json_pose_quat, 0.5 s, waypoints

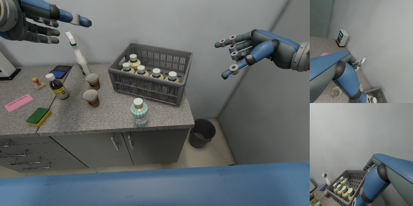R 590 -310 308, 19 83 -53, 98 -14 13, 110, tips 26 -18 196, 27 167 197, 10 70 123, -18 65 107. L 636 278 429, 69 -51 -51, -46 -86 23, 154, tips 26 17 196, 37 -167 199, 7 -168 200, -22 -169 194. Camera 96 -4 621, 65 -3 -76, -5 -100 0
{"right": {"position": [0.590, -0.310, 0.308], "rotation": [0.273, -0.639, -0.597, -0.402], "gripper": 0.110, "thumb": [0.026, -0.018, 0.196], "index": [0.027, 0.167, 0.197], "middle": [0.010, 0.070, 0.123], "ring": [-0.018, 0.065, 0.107]}, "left": {"position": [0.636, 0.278, 0.429], "rotation": [0.217, 0.855, -0.155, 0.446], "gripper": 0.154, "thumb": [0.026, 0.017, 0.196], "index": [0.037, -0.167, 0.199], "middle": [0.007, -0.168, 0.200], "ring": [-0.022, -0.169, 0.194]}}

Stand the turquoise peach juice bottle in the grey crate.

{"right": {"position": [0.579, -0.265, 0.303], "rotation": [0.273, -0.638, -0.597, -0.402], "gripper": 0.080, "thumb": [0.027, 0.001, 0.198], "index": [0.027, 0.138, 0.200], "middle": [0.010, 0.070, 0.120]}, "left": {"position": [0.636, 0.277, 0.428]}}
